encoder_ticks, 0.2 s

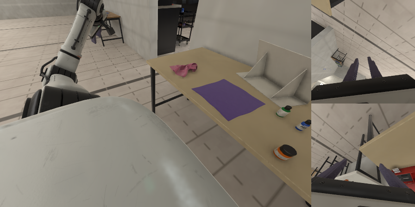R joints 81 65 -82 87 51 -78 74, 584 -534 122, 39 -44 -81, 75 67 0, 128. L joints -36 69 82 92 22 -100 82, 187 857 319, -2 79 -61, -77 -41 -50, 36. Torso joints 382. Base. Head 59 45. Camera 110 70 504, 36 61 -70, 86 -51 0
2967,2787,1113,3039,2634,1161,2891,128,1635,2836,2982,3091,2300,911,2982,36,382,0,0,2048,2723,2555

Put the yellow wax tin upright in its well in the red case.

2968,2782,1113,3036,2633,1159,2891,128,1635,2836,2979,3089,2299,913,2983,36,382,41,1,2083,2723,2555
